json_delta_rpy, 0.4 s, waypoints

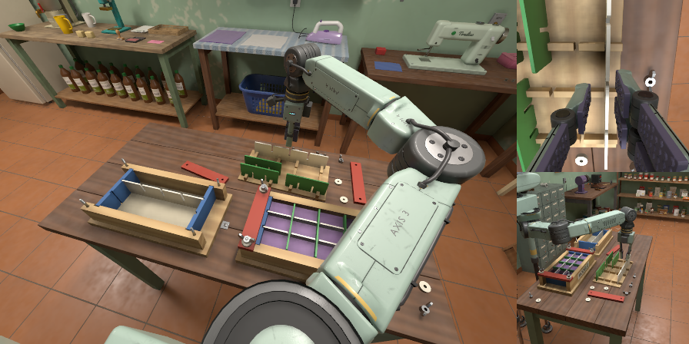R 789 63 116, 0 0 -100, 100 -4 0, 22. Base. Camera 232 21 547, 65 18 -74, 27 -96 0

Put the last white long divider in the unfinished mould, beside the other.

{"arm": {"position": {"x": 5.7, "y": -5.4, "z": -5.8}, "rotation": {"roll": -0.3, "pitch": -0.5, "yaw": 0.1}}, "base": {"forward": -0.2, "left": -0.1, "turn_left": 0.0}}
